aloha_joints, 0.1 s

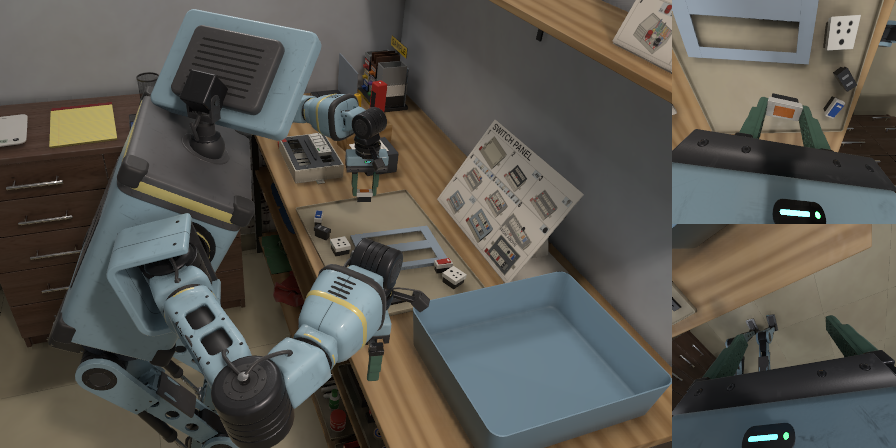R joints 132 72 -92 124 -80 97 -127, 401 -335 193, 0 0 -100, 0 -100 0, 110. L joints 107 53 -74 103 86 -98 -45, 511 295 133, 0 0 -100, -100 6 0, 44. Torso joints 397. Base. Camera 210 -1068 1027, 13 80 -59, 99 -13 4
[1.873, 0.933, -1.295, 1.795, 1.493, -1.719, -0.789, 0.40, 2.297, 1.257, -1.608, 2.166, -1.392, 1.690, -2.222, 1.00, 0.397, 0.000, 0.000, 0.000]

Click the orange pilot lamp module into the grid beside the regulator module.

[1.854, 1.077, -1.272, 1.792, 1.506, -1.714, -0.891, 0.31, 2.292, 1.256, -1.611, 2.165, -1.395, 1.687, -2.222, 1.00, 0.399, 0.000, 0.000, 0.000]
